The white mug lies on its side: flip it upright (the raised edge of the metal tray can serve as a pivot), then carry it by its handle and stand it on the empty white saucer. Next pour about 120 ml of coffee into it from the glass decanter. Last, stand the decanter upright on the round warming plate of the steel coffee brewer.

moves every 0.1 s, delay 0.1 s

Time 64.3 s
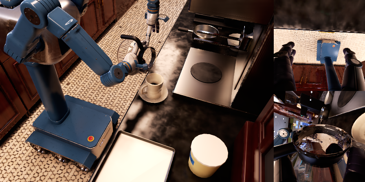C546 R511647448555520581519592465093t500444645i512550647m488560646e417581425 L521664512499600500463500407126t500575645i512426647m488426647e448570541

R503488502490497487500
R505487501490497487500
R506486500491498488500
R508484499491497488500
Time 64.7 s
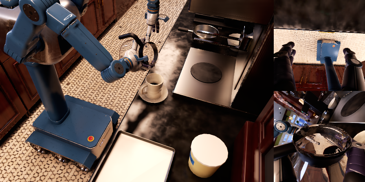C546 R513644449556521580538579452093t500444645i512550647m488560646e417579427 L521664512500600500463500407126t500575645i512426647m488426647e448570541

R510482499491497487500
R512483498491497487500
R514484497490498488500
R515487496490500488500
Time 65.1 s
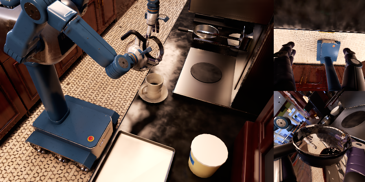C546 R519637448557521580555563445093t500444645i512550647m488560646e417579428 L521664512500600500463500407126t500575645i512426647m488426647e448570541

R516489495490502488500
R518492494489503488500
R519494493489505488500
R521498492490507489500
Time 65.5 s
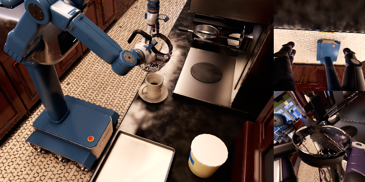C546 R527633445562522575564542435093t500444645i512550647m488560646e420581429 L521664512500600500463500407126t500575645i512426647m488426647e448570541

R522501491490508490500
R522504491490509490500
R522505491491510490500
R524507492491511490500
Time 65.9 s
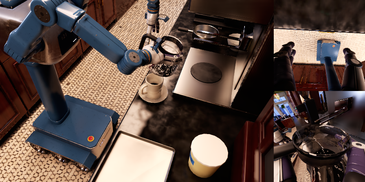C546 R538634441573522565562520424093t500444645i512550647m488560646e423583431 L521664512500600500463500407126t500575645i512426647m488426647e448570541

R525508495491511491500
R527512501492511492500
R529515508493511492500
R528518516495509494500
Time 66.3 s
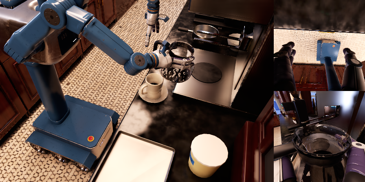C546 R551639438585518550551501414093t500444645i512550647m488560646e429588435 L521664512500600500463500407126t500575645i512426647m488426647e448570541

R524518522497506497500
R520517526499504499500
R516515527500503500500
R515512525500503500500
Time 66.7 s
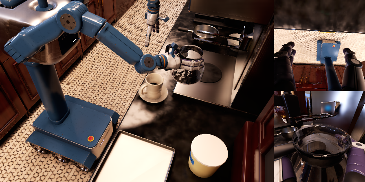C546 R563647445590515541542493409093t500444645i512550647m488560646e438598443 L522664512500600500463500407126t500575645i512426647m488426647e448570541

R514509524
R513507522501502500500
R512504520
R510502518500501501500
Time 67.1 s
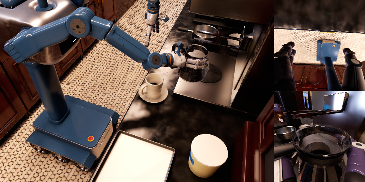C546 R572652454592515537539493408093t500444645i512550647m488560646e443606448 L522664512500600500463500407126t500575645i512426647m488426647e448570541

R508501516500501501500
R505500514
R502500512
R499499510500500500500
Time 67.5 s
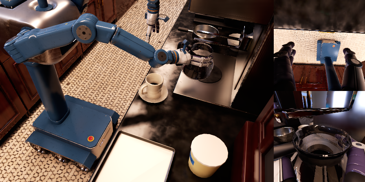C546 R579654460592516536537493407093t500444645i512550647m488560646e446613450 L522664512500600500463500407126t500575645i512426647m488426647e448570541

R496499509
R494498508
R492498506
R490498504500500500500
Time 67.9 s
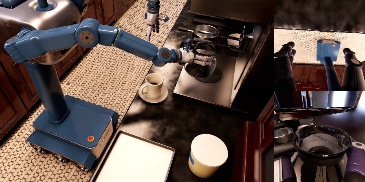C546 R582655462592516535537493407093t500444645i512550647m488560646e447618450 L522664512500600500463500407126t500575645i512426647m488426647e448570541

hold
R487498504
hold
hold
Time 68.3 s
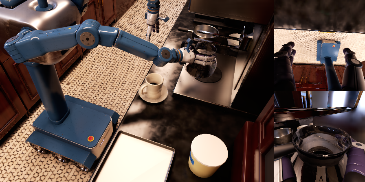C546 R583654462592515535536493407093t500444645i512550647m488560646e448619450 L522664512499600500463500407126t500575645i512426647m488426647e448570541

hold
hold
hold
R487498503
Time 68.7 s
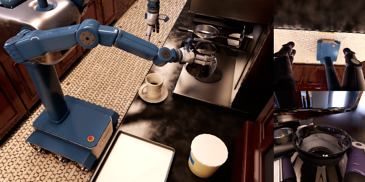C546 R583654462592515535536493407093t500444645i512550647m488560646e448619450 L522664512499600500463500407126t500575645i512426647m488426647e448570541

hold
hold
R488498504
hold
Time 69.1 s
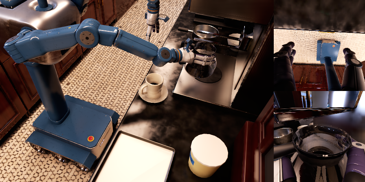C546 R583654462592515535536493407093t500444645i512550647m488560646e447618450 L521664512499600500463500407126t500575645i512426647m488426647e448570541

R488499505
R489501505500500499500
R489503505
R489505505499499499500
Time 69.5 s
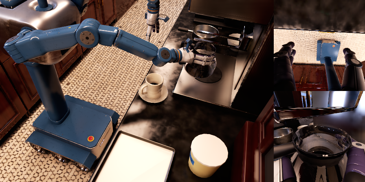C546 R583655463593515535536493407093t500444645i512550647m488560646e448619451 L521664512499600500463500407126t500575645i512426647m488426647e448570541

R489504505
R489503504
R488501504
R488500504
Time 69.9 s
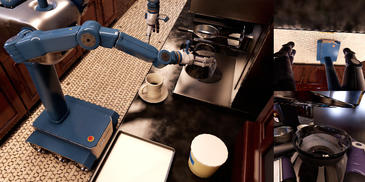C546 R583657463593514535536491407093t500444645i512550647m488560646e448621451 L522664512499600500463500407126t500575645i512426647m488426647e448570541

R488499504
hold
hold
hold
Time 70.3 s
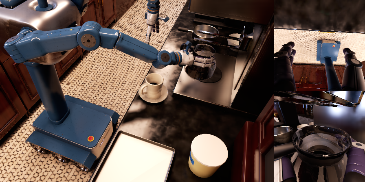C546 R583658463593514535536491407093t500444645i512550647m488560646e448621450 L522664512499600500463500407126t500575645i512426647m488426647e448570541

R488499504t500516501i500485500m500484502
R488499504500499499500t500501500i500500501m500500501
Rt500498500i500502500m500502500
Rt500497500i500504500m500504500
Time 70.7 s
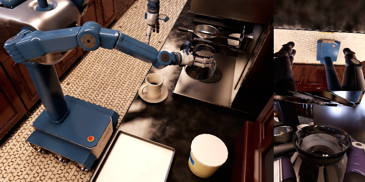C546 R583658463593514535536491407096t500443645i512551647m488560646e448622450 L521664512499600500463500407126t500575645i512426647m488426647e448570541

Rt500490501i500515500m500509500
R488499503t500486501i500522499m500514500
Rt500487500i500517499m500509500
R488500503499500500500i500507499m500502500
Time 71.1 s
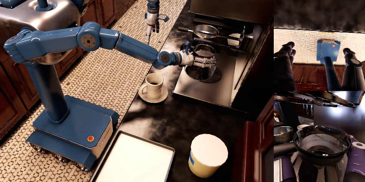C546 R583658463593513535537491407117t500433646i512564648m488570646e448622450 L521664512500600500463500407126t500575645i512426647m488426647e448570541

R488500503499499500500t500497499m500497501
R488501504499499500500
R488502503499499500500t500501500
R488502503498499499500t500502501m500499500
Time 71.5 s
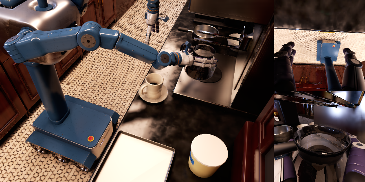C546 R583659463593513535537489408126t500425645i512571647m488572647e448622450 L521664512500600500463500407126t500575645i512426647m488426647e448570541

R487501502
R485500502
R482499501500499500500
R478498499500498500500
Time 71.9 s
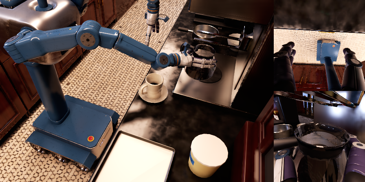C546 R581659462593513535537487408126t500427646i512571647m488571647e448620450 L521664512500600500463500407126t500575645i512426647m488426647e448570541

R473497495500498499500
R470497493500498500500
R469498493500497502500
R470499494500497503500
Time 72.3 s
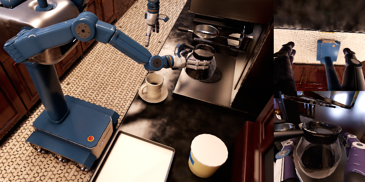C546 R572659459592513536538486409126t500427646i512571647m488571647e444610451 L521664512499600500463500407126t500575645i512426647m488426647e448570541

R475500495500498504500
R480501496501498505500
R485501498501498504500
R490500500
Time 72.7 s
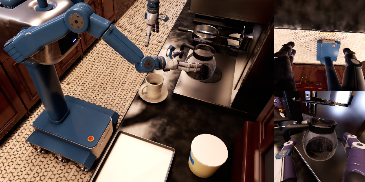C546 R562659455590518539541489410126t500427646i512571647m488571647e440601450 L521664512500600500463500407126t500575645i512426647m488426647e448570541

R494500501500499501500
R496499502500499501500
hold
hold
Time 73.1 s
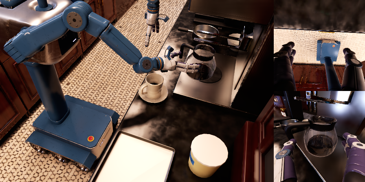C546 R560660455590519540542490410126t500427646i512571647m488571647e440600450 L521664512500600500463500407126t500575645i512426647m488426647e448570541

hold
hold
R498499503
R499499503
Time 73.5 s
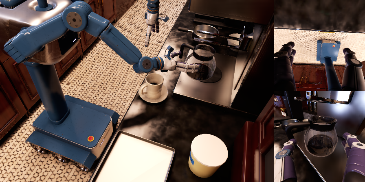C546 R560660455590520540542490410126t500427646i512571647m488571647e440600450 L521664512500600500463500407126t500575645i512426647m488426647e448570541

hold
hold
R497499502
hold
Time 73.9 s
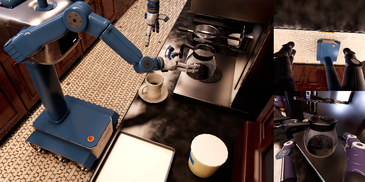C546 R561660455590520540542490410126t500427646i512571647m488571647e440600450 L521664512500600500463500407126t500575645i512426647m488426647e448570541

R497500502t500510500i500489500m500489500
R497502502500500502500t500511500i500488500m500488500
R497504502500500504500t500510500i500489500m500489500
R498507502500501506500t500507499i500490499m500490499
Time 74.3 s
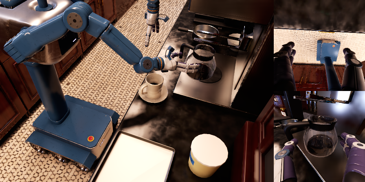C546 R561660455589521540542490410111t500435646i512563647m488563647e440600450 L521664512500600500463500407126t500575645i512426647m488426647e448570541

R498510501499501508500t500506500i500496500m500496500
R498511501499501509500t500506499i500495500m500496500
R497512500499501509500t500501500m500498500
R497513501500501509500t500506501i500489500m500489500
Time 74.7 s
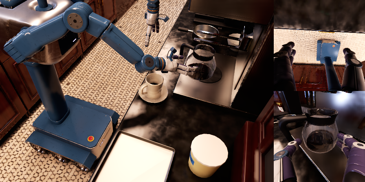C546 R561664454587531538542494409095t500443646i512555647m488555647e440601450 L521664512500600500463500407126t500575645i512426647m488426647e448570541

R498513502500501510500t500502500i500499500m500498500
R500512503499500509500t500507500i500494500m500494500
R500509502499500507500t500500499i500504500m500504500
R499506502500501505500
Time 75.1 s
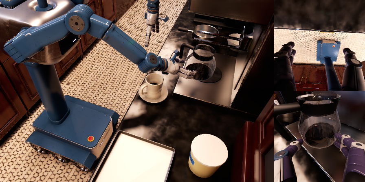C546 R563670454583543537541498409086t500447646i512550647m488550647e441603449 L521664512500600500463500407126t500575645i512426647m488426647e448570541

R499503503500501503500i500504500
R500501505i500502500
R502500506
R505500506500499500500
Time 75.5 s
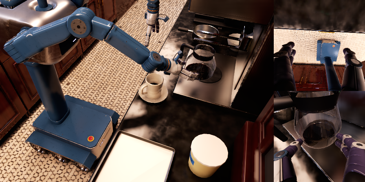C546 R565673454581547535540500408090t500446645i512553647m488552647e443606449 L521664512500600500463500407126t500575645i512426647m488426647e448570541

R506500507
R505500506
R504499507i500499500
R504499506
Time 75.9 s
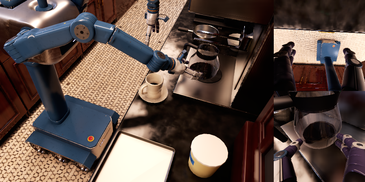C546 R570673455580548536541500409090t500446645i512554647m488553647e445611448 L521664512500600500463500407126t500575645i512426647m488426647e448570541

R502499506
R499499505
R496499505500500500500
R494499504
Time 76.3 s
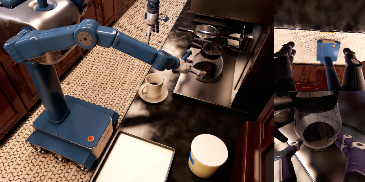C546 R575673457580548536541500409090t500446645i512553647m488553647e447618447 L521664512500600500463500407126t500575645i512426647m488426647e448570541

hold
Ri500499500
hold
Rt500501501
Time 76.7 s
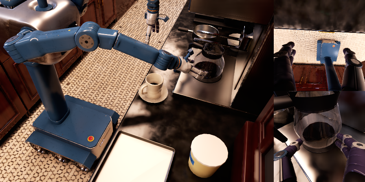C546 R576673457580548536540500409090t500445645i512553647m488553647e448620447 L521664512500600500463500407126t500575645i512426647m488426647e448570541

Ri500499500
hold
Rt500502500
R487498502
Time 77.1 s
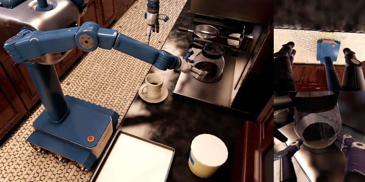C546 R576673457580548536541500409090t500445646i512553647m488553647e448620447 L521664512500600500463500407126t500575645i512426647m488426647e448570541

R485497501
R481495498i500501500
R477493496t500500499i500501500
R473489493t500499500
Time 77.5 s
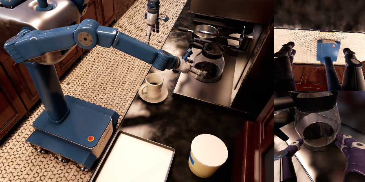C546 R574672456580548535540500408089t500447646i512553647m488553647e447616447 L521664512499600500463500407126t500575645i512426647m488426647e448570541

R469485491501500499500
R467480490
R466476489
R467474489
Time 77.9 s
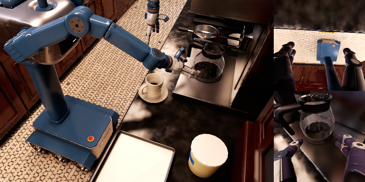C546 R564666451581547535540500408090t500446646i512553647m488553647e441602448 L521664512499600500463500407126t500575645i512426647m488426647e448570541

R469475489
R474479491
R479483493
R485489496
